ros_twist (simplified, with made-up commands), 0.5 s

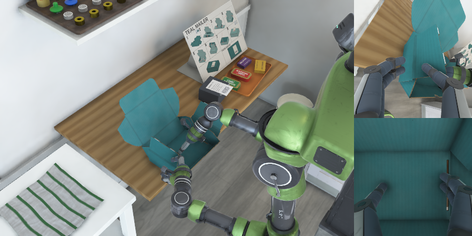R 582 -37 900, 38 0 -92, 8 -100 3, 111, tips 0 -65 146, 12 63 147, -12 65 146. L 517 152 987, 78 -37 -51, 0 -81 58, 33, tips 0 27 145, 12 -24 146, -12 -23 146. Base. Camera -121 861 2221, 45 -54 -71, -76 -65 0

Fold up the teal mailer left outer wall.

right_twist: {linear: {x: 0.001, y: 0.000, z: 0.000}, angular: {x: 0.00, y: 0.00, z: 0.00}}
right_gripper: {position: 0.110}
right_thumb: {thumb_x: 0.000, thumb_y: 0.000, thumb_z: 0.000}
right_index: {index_x: 0.000, index_y: 0.000, index_z: 0.000}
right_middle: {middle_x: 0.000, middle_y: 0.000, middle_z: 0.000}
left_twist: {linear: {x: 0.001, y: 0.015, z: 0.008}, angular: {x: 0.00, y: 0.01, z: 0.00}}
left_gripper: {position: 0.053}
left_thumb: {thumb_x: 0.000, thumb_y: 0.004, thumb_z: -0.001}
left_index: {index_x: 0.000, index_y: 0.000, index_z: 0.000}
left_middle: {middle_x: 0.000, middle_y: 0.000, middle_z: 0.000}
cmd_vel: {linear: {x: 0.000, y: 0.000}, angular: {z: 0.000}}
